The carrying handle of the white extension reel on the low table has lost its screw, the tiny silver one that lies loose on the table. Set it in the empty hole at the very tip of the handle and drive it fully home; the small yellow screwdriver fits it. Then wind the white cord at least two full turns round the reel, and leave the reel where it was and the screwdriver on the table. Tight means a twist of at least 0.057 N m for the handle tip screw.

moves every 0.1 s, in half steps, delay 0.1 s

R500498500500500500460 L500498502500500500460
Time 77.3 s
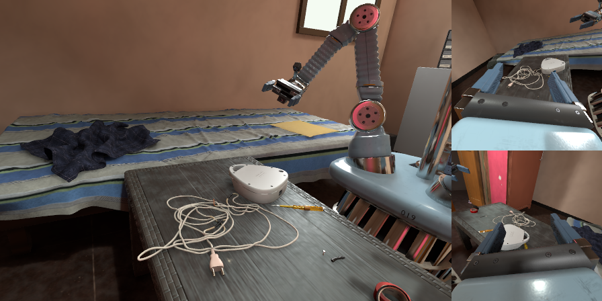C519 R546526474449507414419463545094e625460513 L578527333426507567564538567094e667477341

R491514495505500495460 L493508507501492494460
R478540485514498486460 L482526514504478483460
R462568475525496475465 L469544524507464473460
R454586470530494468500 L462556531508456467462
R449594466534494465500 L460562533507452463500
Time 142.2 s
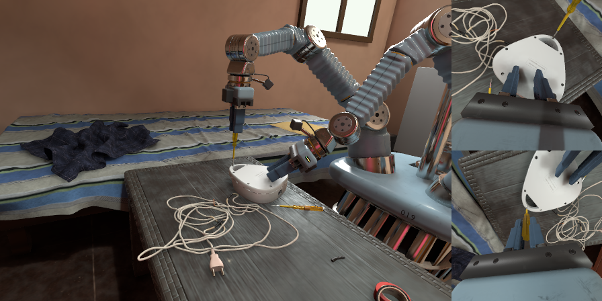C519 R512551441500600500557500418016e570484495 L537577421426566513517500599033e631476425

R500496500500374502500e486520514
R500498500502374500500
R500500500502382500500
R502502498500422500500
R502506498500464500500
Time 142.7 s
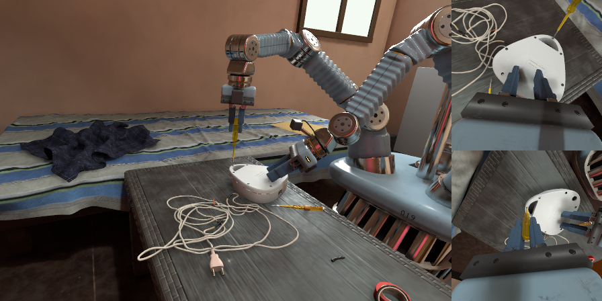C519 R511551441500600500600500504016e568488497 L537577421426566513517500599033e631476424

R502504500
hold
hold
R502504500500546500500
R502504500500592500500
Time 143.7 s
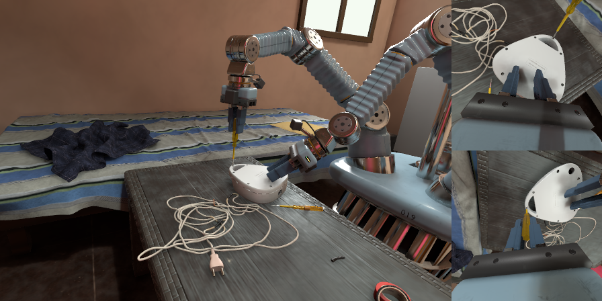C519 R512551441500600500566500425016e570484494 L537577421426566513517500599033e631476425

R502504500500628500500e506492487
R500504500500628500500
R500504500500630500500
R500504502500628500500
R502504502500628500500
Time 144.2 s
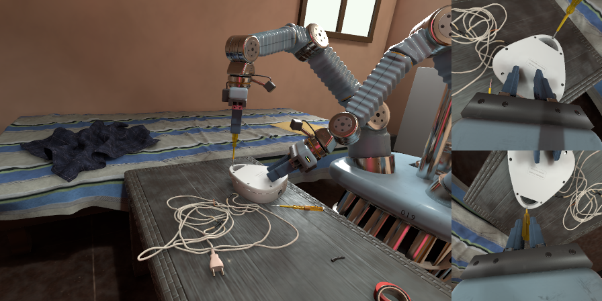C519 R511551440500600500469500405016e573481491 L537577421426566513517500599033e631476425

R502504502500628500500
R502504500500630500500
R502504500500630500500e506494485
R502504500500622500500
R502500500500584500500
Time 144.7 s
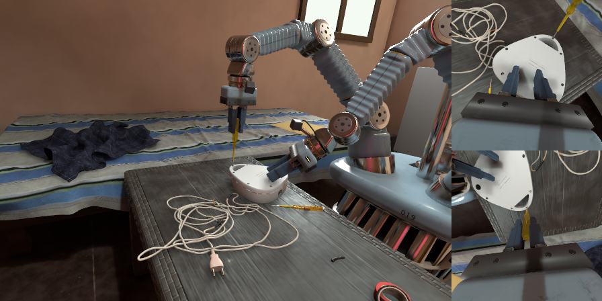C519 R512551441500600500403500477016e575479487 L537577421426566513517500599033e631476425

R502494500500532500500
R502494500502466500500
R502494500502414500500
R502496500500384500500
R500496500500376500500
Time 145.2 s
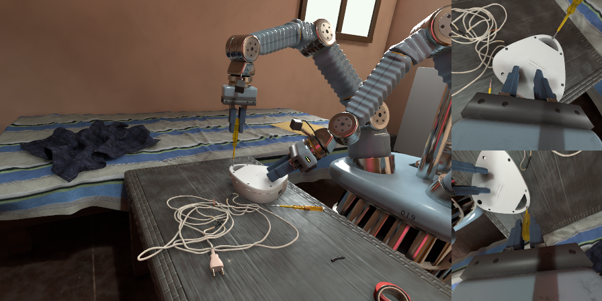C519 R512551441500600500406500467016e575479488 L537577421426566513517500599033e631476424

R502496500500374500500e486514520
R502496500500374500500
R502496500500376500500
R500496498500376500500
R500498500500374500500
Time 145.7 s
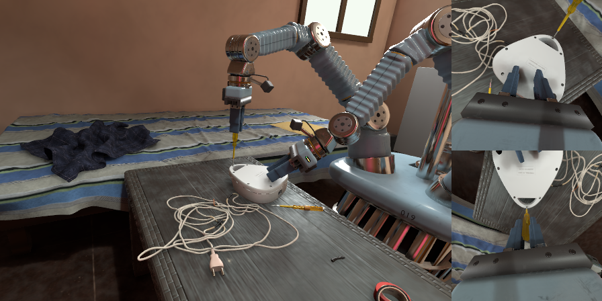C519 R512551441500600500479500402016e572482492 L537577421426566513517500599033e631476424

R502498500500376500500
R502498500500376502500e486516516
R502496500500376502500
R500496500502374500500
R502496500502376500500
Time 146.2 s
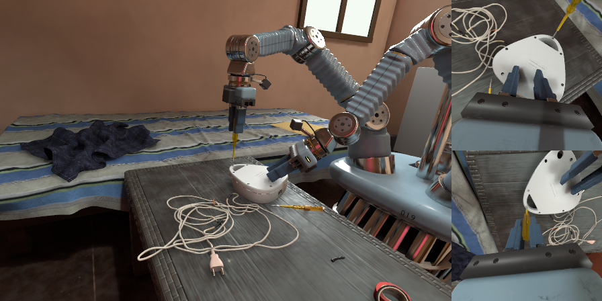C519 R512551441500600500580500440016e570485495 L537577421426566513517500599033e631476424

R502498500500376500500
R502500500500382500500e486518516
R502504500500420500500
R500506500
R502504500500492502500
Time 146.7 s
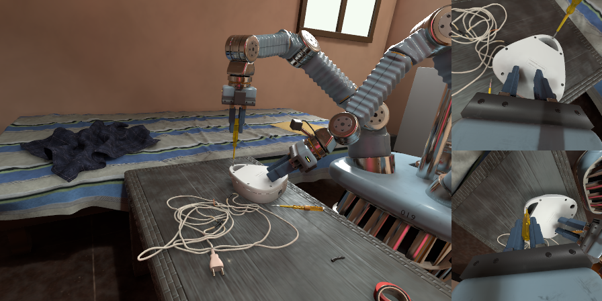C519 R512552441500600500599500510016e567488498 L537577421426566513517500599033e631476425

hold
hold
hold
R500504500500548500500
R500504500500594500500
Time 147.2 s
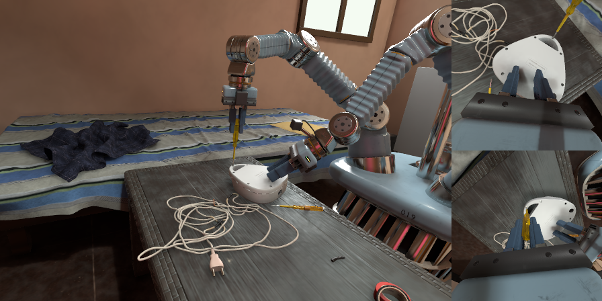C519 R512552441500600500599500511016e568487498 L537577421426566513517500599033e631476425

R500504500500624500500
R500504500500628500500e508490487
R500504500500628500500
R500504500500628500500
R500504500500628500500
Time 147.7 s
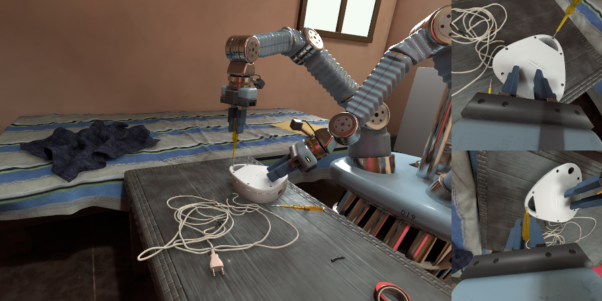C519 R512552440500600500558500418016e570484494 L537577421426566513517500599033e631476425

R502504500500628500500
R502504502500628500500e508490487
R502504502500630500500
R502504502500630500500
R502506500502628500500
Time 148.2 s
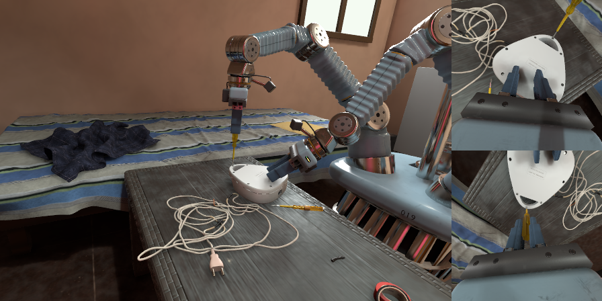C519 R512552441500600499469499405016e573481491 L537577421426566513517500599033e631476425

R502506500502628498500
R500506500500628498500e504496485
R502506502500628500500
R502504502500622500500
R502500500500584500500
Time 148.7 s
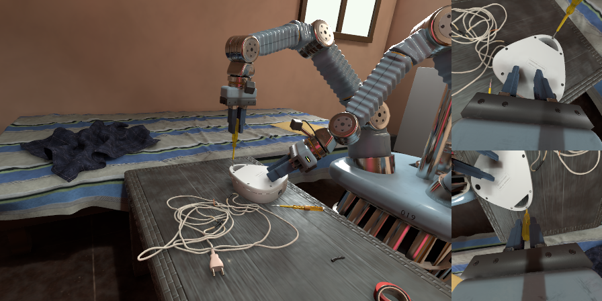C519 R512552441499600500401499485016e575478487 L537577421426566513517500599033e631476425

R502496500500534498500
R502494500502466500500
R502494500502414500500
R502494500500384500500
R502496500500376500500e486512520
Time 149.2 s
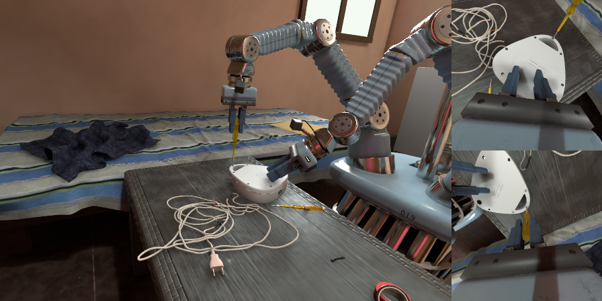C519 R512551441500600500406500467016e575479488 L537577421426566513517500599033e631476425

R502496500500376500500
R500498500500374500500
R500496500500374500500
R502496500500374500500
R502496500500376500500
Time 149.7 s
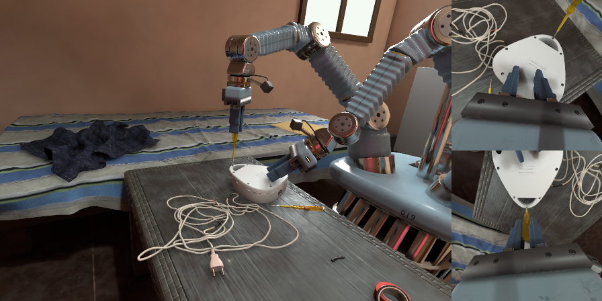C519 R511551441500600500480500402016e572481492 L537577421426566513517500599033e631476425

R502498498500376500500e486518516
R500498500500376500500
R502498500500376502500
R502496500500376502500
R502496500500374500500
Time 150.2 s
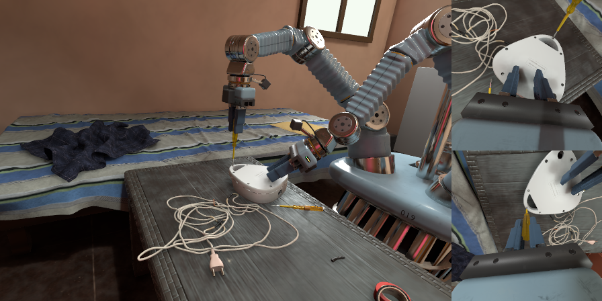C519 R512551441500600500573500432016e570484495 L537577421426566513517500599033e631476424

R500498500502374500500e482522514
R500500500500382500500
R502504500500422502500
R502506498500464500500
hold
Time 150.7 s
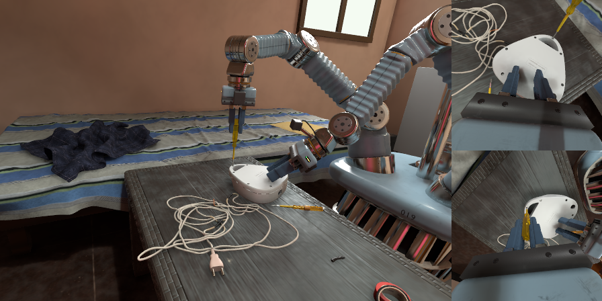C519 R512552441500600500599500510016e567488498 L537577421426566513517500599033e631476425

hold
hold
R502504500500546500500
R502504500500592500500
R502506500500624500500
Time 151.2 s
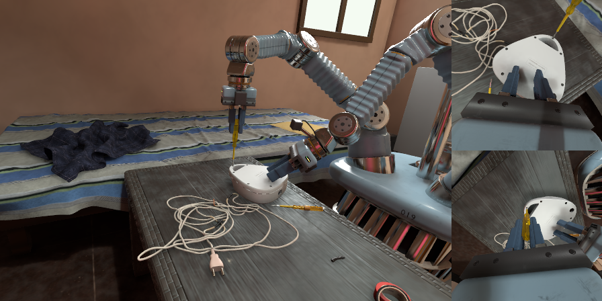C519 R511552441500600500600500496016e568487497 L537577421426566513517500599033e631476425

R502506500500628500500
R502506500500630500500e509490489
R502506500500630500500
R502506500500628500500
R502506500500628500500
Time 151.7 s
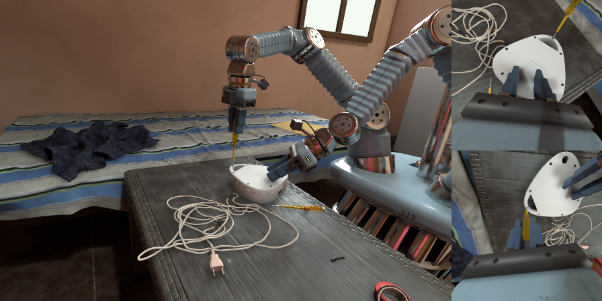C519 R512552441500600500549500413016e571483494 L537577421426566513517500599033e631476425

R500506500500628500500
R500506500500628500500
R500506500500628500500e507494489
R502506500500628500500
R502506502500628500500
